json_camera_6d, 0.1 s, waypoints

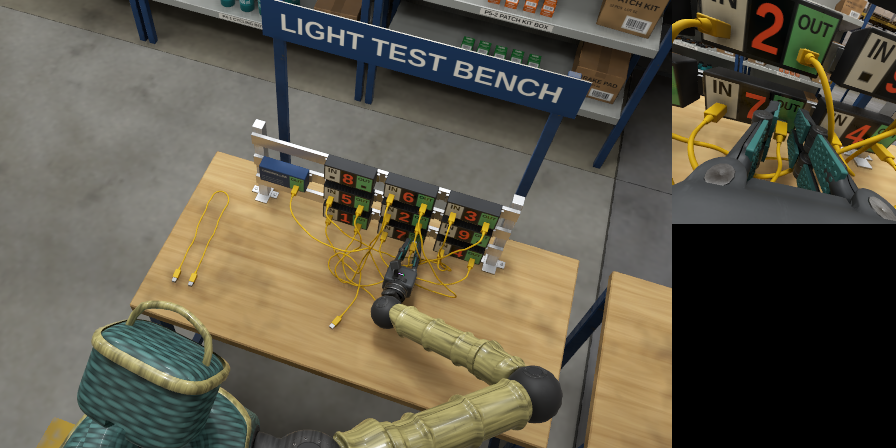R 214 74 1935, 35 -68 64, 93 32 -17, 22. Base. Camera 2591, 3 -54 -84
{"arm": {"position": [0.214, 0.074, 1.935], "rotation": [0.094, -0.658, -0.747, 0.932, 0.323, -0.168], "gripper": 0.022}, "base": [0.000, 0.000, 0.000]}

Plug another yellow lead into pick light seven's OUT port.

{"arm": {"position": [0.215, 0.074, 1.934], "rotation": [0.093, -0.663, -0.743, 0.934, 0.316, -0.166], "gripper": 0.000}, "base": [0.000, 0.000, 0.000]}
